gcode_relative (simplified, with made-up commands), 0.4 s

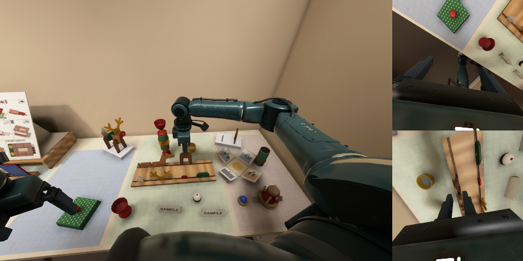R 501 -151 126, 0 0 -100, -95 32 0, 24. L 341 248 219, 0 0 -100, 0 -100 0, 110. Base. Head -24 39. Camera 108 -34 560, 71 -31 -63, -40 -92 0

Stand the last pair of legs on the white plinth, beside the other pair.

T1 G91 G1 X0.3 Y1.5 Z-0.8
